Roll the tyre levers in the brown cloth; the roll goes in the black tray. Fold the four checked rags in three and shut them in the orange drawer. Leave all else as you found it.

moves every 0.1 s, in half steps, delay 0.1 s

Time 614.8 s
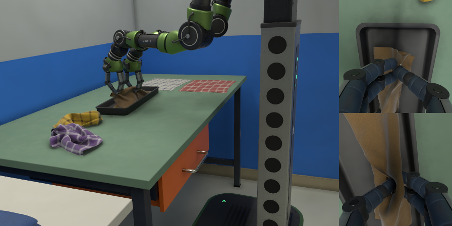C516 R453577640505600497592495461000t500494646i512507648m488506648e552508641 L436571610500600500407500537000t500506645i512494647m488495647e523512553

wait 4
L505498497
R504496498 L509496496
R507498497501500502500 L514496493
R511498495 L522494490
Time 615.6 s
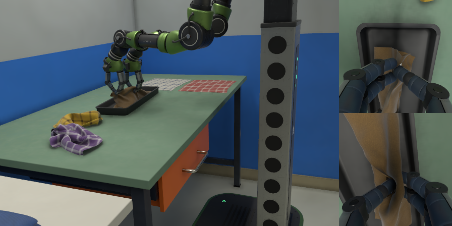C516 R453577640505600497592495461000t500494646i512507648m488506648e552508641 L436571609500600500407500537000t500506645i512494647m488495647e523512553

R512500492502500504500 L528494485
R514498491502500504500 L535494481
R515500491502500504500 L538494478
R517500490502500504500 L540492477
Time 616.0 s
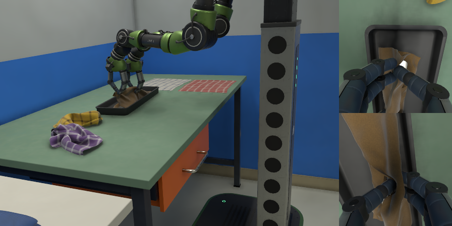C516 R455577639503600498592496461000t500494646i512507648m488506648e555509641 L440570607500600500407500537000t500506645i512494647m488495647e527512551

R517500490503500505500 L540492477
R517500490 L543494478
R517500490502500504500 L541498479
R515502491 L543504478
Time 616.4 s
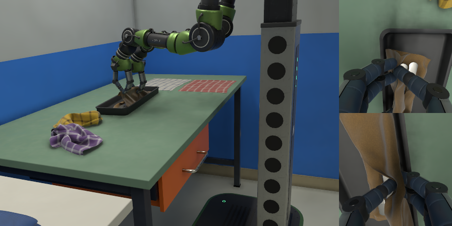C516 R457578637501600499592499461000t500494646i512507648m488506648e559510640 L447569603500600500407500537000t500506645i512494647m488495647e534513546

R515502489 L541508479
R515504489 L541512479
R514504487 L539514479
R515504489 L540516481
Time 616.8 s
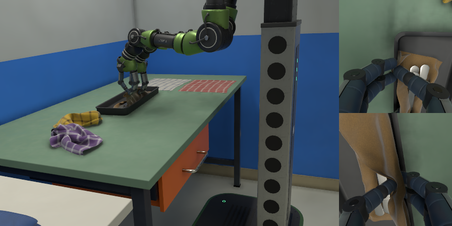C516 R459578636500600500592500461000t500494646i512507648m488506648e560510640 L452570600500600500407500537000t500506645i512494647m488495647e539513542

R515504489 L540518481
R515504489 L540518481
R514506487 L538522482
R514508487 L534526484
